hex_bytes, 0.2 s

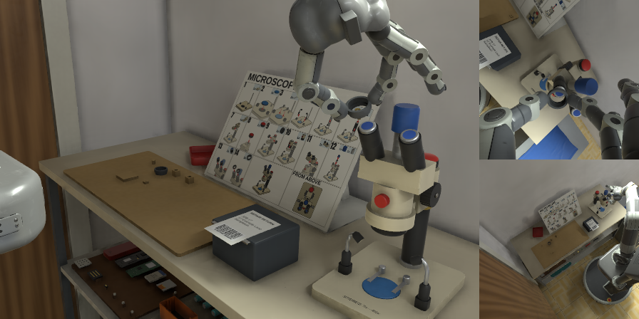R 161 139 644, 36 86 36, 92 -39 3, 29, tips 0 -30 175, 30 98 175, 0 23 177, -30 94 176. Base. Camera 473, 0 34 94, 100 -1 0

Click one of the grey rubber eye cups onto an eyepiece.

7D88278BA800800800E7F800800800800800800800800800800800800800800800
